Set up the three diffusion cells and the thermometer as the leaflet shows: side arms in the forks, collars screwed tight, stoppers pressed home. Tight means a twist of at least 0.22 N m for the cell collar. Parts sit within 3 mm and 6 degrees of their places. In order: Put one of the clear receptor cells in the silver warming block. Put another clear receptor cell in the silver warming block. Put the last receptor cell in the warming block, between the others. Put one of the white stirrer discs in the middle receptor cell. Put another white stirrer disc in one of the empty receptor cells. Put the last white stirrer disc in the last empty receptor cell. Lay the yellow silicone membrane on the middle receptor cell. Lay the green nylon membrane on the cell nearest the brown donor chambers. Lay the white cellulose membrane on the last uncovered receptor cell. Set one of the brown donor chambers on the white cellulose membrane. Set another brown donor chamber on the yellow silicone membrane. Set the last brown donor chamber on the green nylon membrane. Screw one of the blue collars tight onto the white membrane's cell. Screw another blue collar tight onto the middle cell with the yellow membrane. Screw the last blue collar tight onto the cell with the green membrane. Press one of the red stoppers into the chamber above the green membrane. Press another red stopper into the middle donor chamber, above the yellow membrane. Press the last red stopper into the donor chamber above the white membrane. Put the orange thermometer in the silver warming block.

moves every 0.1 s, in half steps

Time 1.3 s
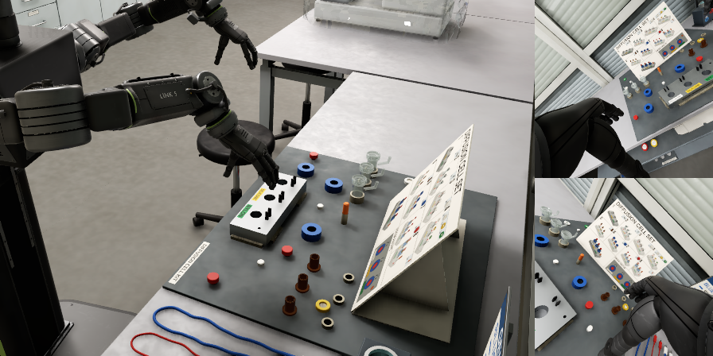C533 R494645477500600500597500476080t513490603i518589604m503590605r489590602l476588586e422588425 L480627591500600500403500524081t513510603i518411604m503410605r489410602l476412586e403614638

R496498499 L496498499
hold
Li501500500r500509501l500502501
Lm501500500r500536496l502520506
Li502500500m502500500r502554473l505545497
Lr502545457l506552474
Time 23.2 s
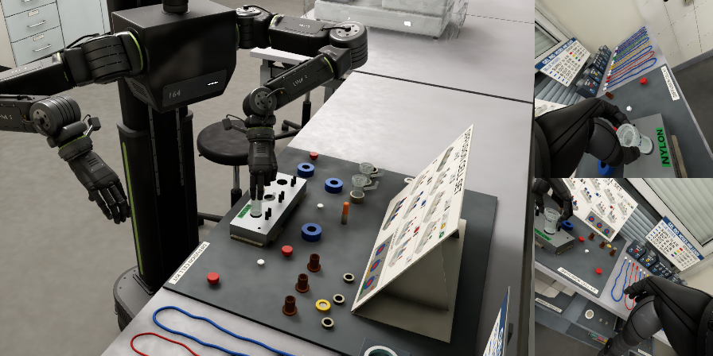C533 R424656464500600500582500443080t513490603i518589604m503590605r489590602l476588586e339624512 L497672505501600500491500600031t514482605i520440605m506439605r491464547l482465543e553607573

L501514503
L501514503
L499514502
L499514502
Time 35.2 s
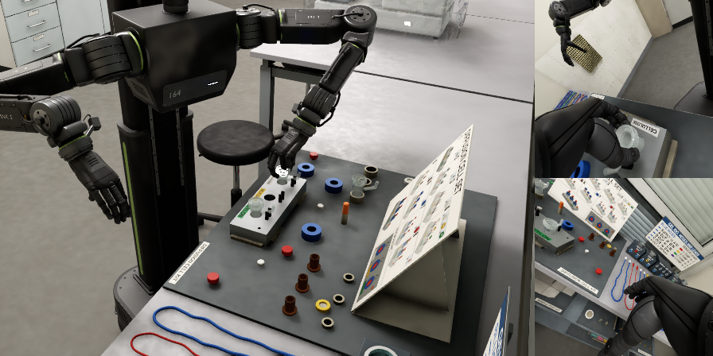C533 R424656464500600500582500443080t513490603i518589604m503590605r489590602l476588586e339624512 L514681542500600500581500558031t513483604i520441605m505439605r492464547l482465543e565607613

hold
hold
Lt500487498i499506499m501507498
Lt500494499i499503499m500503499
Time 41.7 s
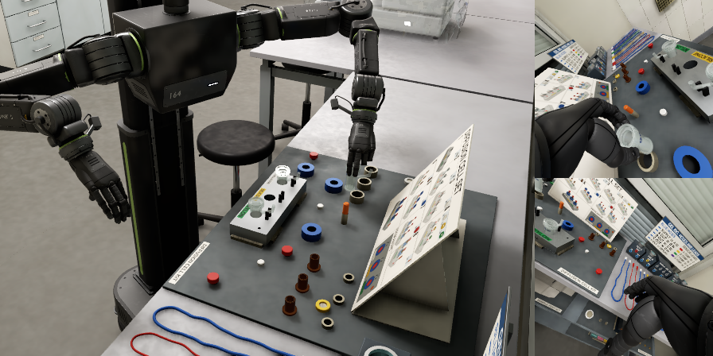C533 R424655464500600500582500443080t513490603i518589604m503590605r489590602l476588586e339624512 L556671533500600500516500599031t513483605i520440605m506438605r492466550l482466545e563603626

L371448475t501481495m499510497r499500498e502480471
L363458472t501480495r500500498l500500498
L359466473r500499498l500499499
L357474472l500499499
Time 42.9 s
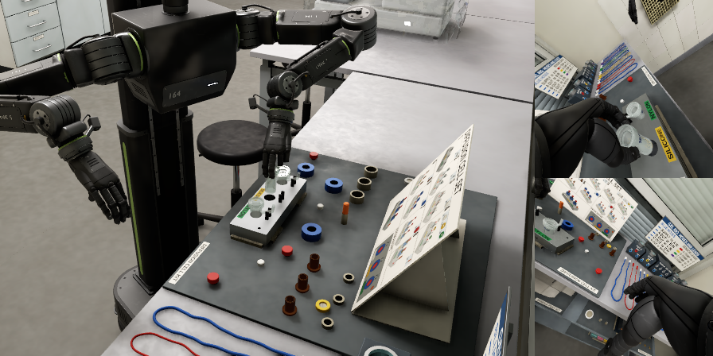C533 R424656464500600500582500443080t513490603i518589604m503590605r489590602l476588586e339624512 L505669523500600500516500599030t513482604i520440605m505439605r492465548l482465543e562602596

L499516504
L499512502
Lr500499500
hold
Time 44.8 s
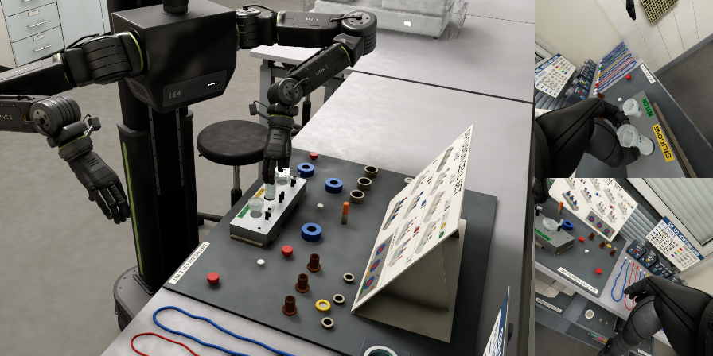C533 R424656464500600500582500443080t513490603i518589604m503590605r489590602l476588586e339624512 L506673523500600500517500599031t514483604i520440605m506439605r492464547l482465543e562606595

L499514504
L499514504
L499516504
L499516504
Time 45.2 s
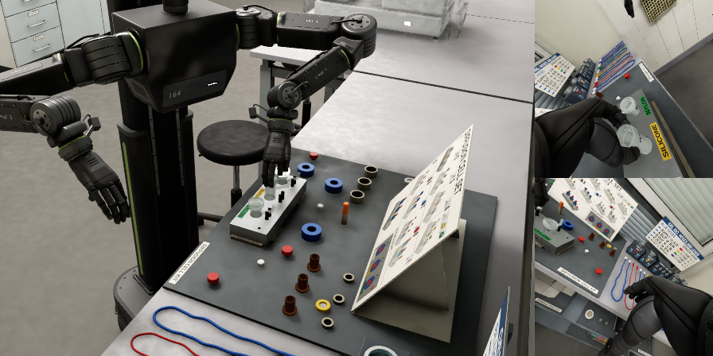C533 R424656464500600500582500443080t513490603i518589604m503590605r489590602l476588586e339624512 L506675523500600500517500599031t514483605i520440605m506439605r492464547l482465543e562607595

L499514504
L499514504
L499514504
L499516504
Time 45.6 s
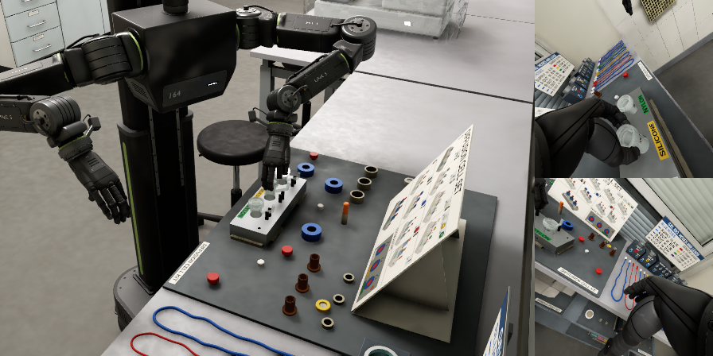C533 R424656464500600500582500443080t513490603i518589604m503590605r489590602l476588586e339624512 L505678523500600500517500599031t514483605i520440605m506439605r492464547l482465543e562609595

L499516504t500486497
L499516504
L499516504
Lt501484496i499507499m499510497
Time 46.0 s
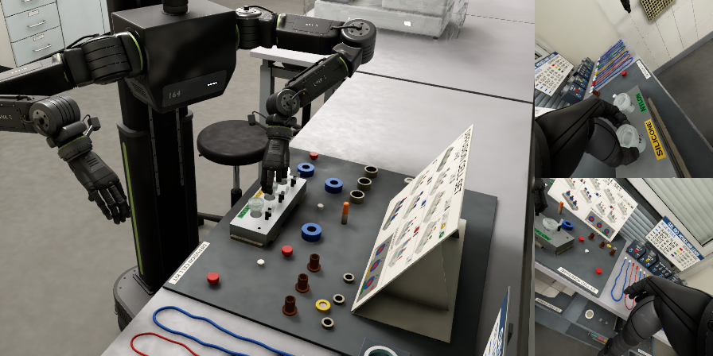C533 R424656464500600500582500443080t513490603i518589604m503590605r489590602l476588586e339624512 L505680523500600500517500599031t512482604i520440605m506438605r492464547l482465543e562611594

Lt502482495i499508498m499511496
L501498503t503481495i499509498
hold
L501498503
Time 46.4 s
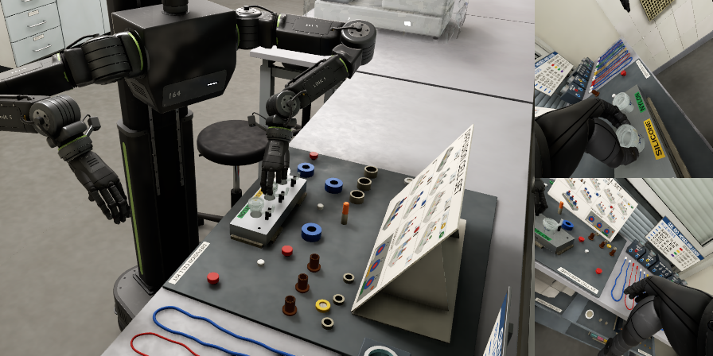C533 R424656464500600500582500443080t513490603i518589604m503590605r489590602l476588586e339624512 L505681523500600500517500599030t512482604i520440605m505438605r492464547l482465543e562612594

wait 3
Lt503483496i499508499
Lt501492499i499503500m500505499
Lt500501500i500499500m500499500
Lt500501500
Lt500502500i500498500m500498500
L501500503t500502500i500498500m500498500
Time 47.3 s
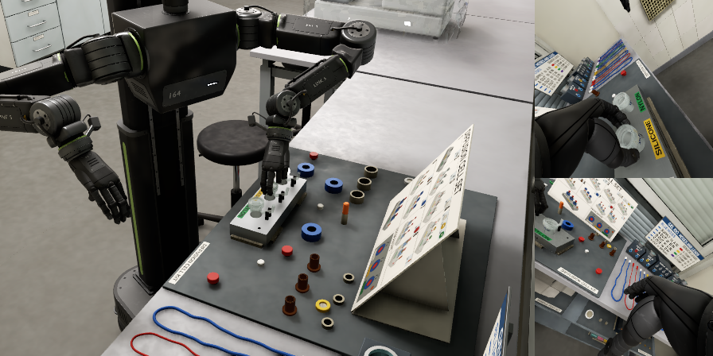C533 R424656464500600500582500443080t513490603i518589604m503590605r489590602l476588586e339624512 L505681523500600500517500599035t512484604i520438605m505436605r492464547l482465543e562612594

Lt500504500i500496500m500496500
Lt501507500i500492500m500494500r500502502l500500501
Lr500503503l500501504
Lr500501504
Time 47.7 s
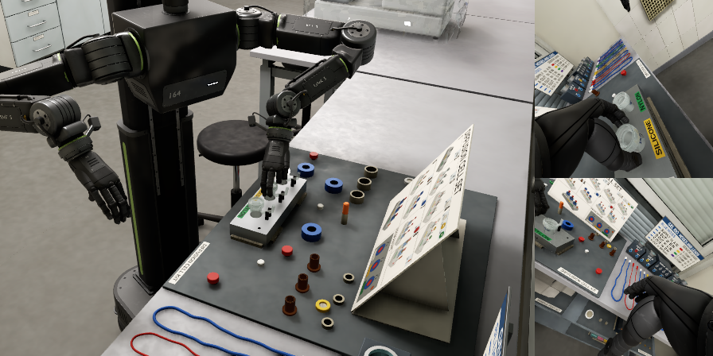C533 R424656464500600500582500443080t513490603i518589604m503590605r489590602l476588586e339624512 L505681523500600500517500599048t513491605i520431606m505430605r492466549l482466545e562612594

Lr500500503l500501502
Lr500500502l501501503
Lr500500502
L505484504
L513464505r500500502l500500502
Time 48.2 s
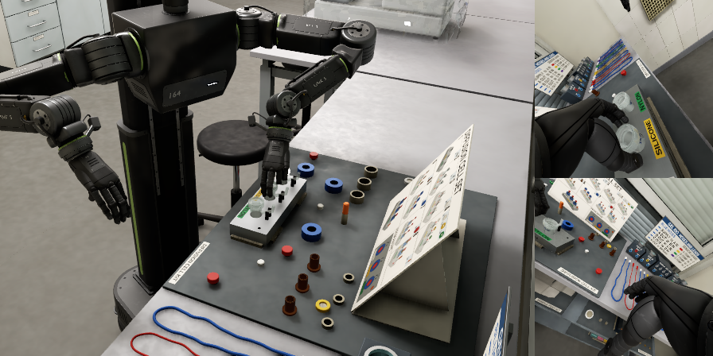C533 R424656464500600500582500443080t513490603i518589604m503590605r489590602l476588586e339624512 L505681523500600500517500599049t513492604i520430606m505430605r492466553l482467549e562612594

L542448507
L576446508r500500502
L605458510
L623478512
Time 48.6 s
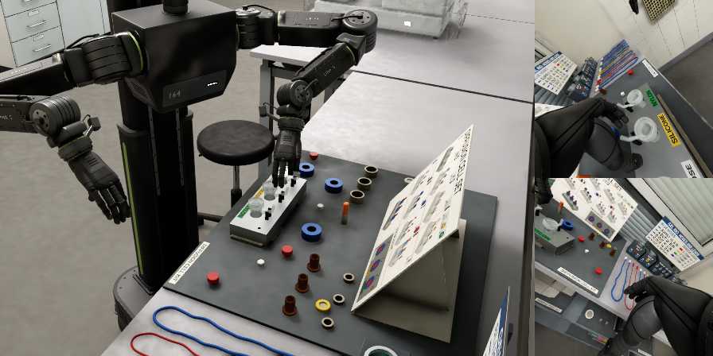C533 R424656464500600500582500443080t513490603i518589604m503590605r489590602l476588586e339624512 L514673524500600500517500599050t513492604i520430606m505430605r492466555l482467550e564605602

L627506514e505480570
L623530512e503492552
L603552509
L574566507
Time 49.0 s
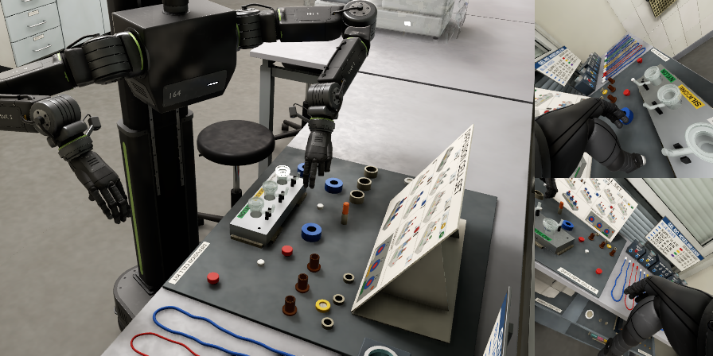C533 R424656464500600500582500443080t513490603i518589604m503590605r489590602l476588586e339624512 L532676525499600500517500599050t513492604i520430606m505430605r492466555l482467550e564603611

L543562505
L521548506
L508528503
hold
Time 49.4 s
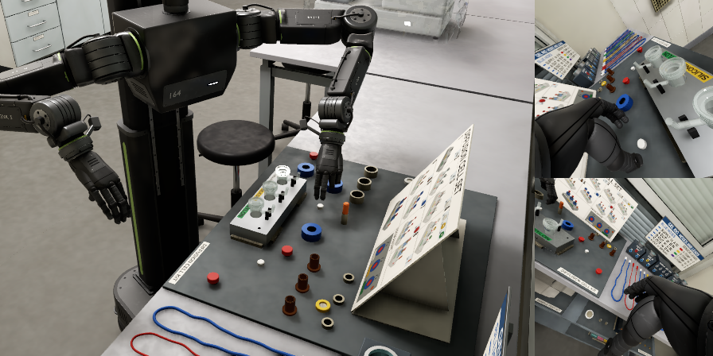C533 R424656464500600500582500443080t513490603i518589604m503590605r489590602l476588586e339624512 L538684525500600500517500599050t513492604i520430606m505430605r492466555l482467550e564607611

hold
hold
hold
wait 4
L498514499t500496500i500504500m500504500
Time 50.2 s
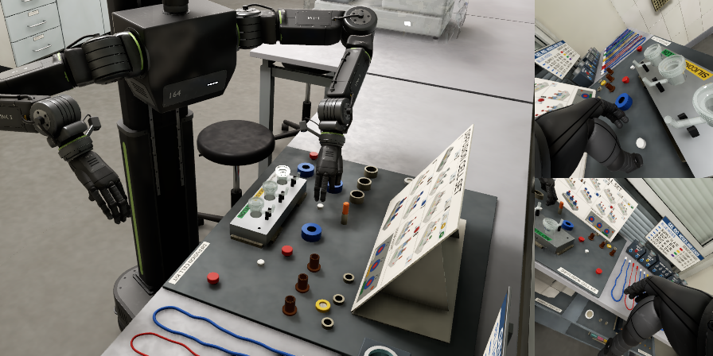C533 R424656464500600500582500443080t513490603i518589604m503590605r489590602l476588586e339624512 L538685525500600500517500599050t513492604i520430606m505430605r492466555l482467550e564607611

L499530497t500490500i500509500m500510500
L499544497t500488500i500512500m500512500
L500550500t500495500i499502500m500502500
L500546500t500501500i499502500m500501500
